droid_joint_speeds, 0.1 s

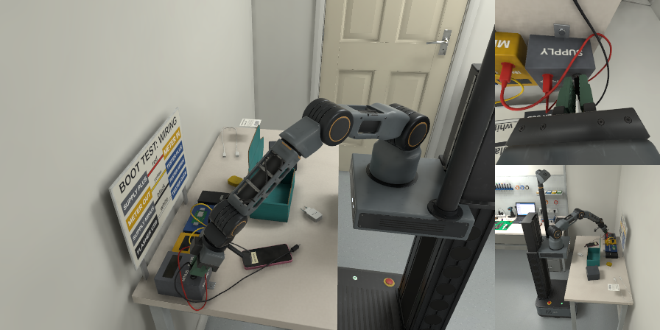R joints -41 64 64 -25 27 43, 588 416 913, 47 16 -87, -32 95 1, 11. Torso joints 583. Base. Camera 306 1020 1682, 18 -81 -56, -98 -19 -4

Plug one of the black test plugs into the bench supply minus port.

[0.00, 0.10, -0.05, -0.04, -0.04, 0.04, 1.00, -0.001, 0.000, 0.000, 0.00]
